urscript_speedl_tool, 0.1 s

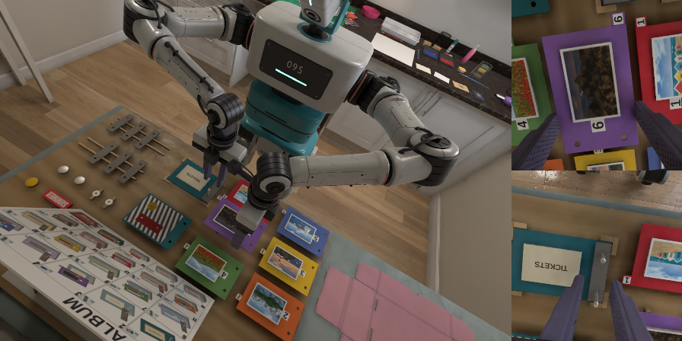R 16 605 406, 0 100 0, 88 0 -47, 33. L 116 611 266, 0 100 -1, 48 1 88, 95. Camera 684, 18 78 59, 97 -23 0

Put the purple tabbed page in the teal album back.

speedl(in_tool([-0.075, -0.191, -0.006, 0.00, 0.00, 0.00]), a=5) # right
rq_move(183) # right
speedl(in_tool([0.078, 0.031, -0.060, -0.03, 0.02, 0.00]), a=5) # left
rq_move(85) # left
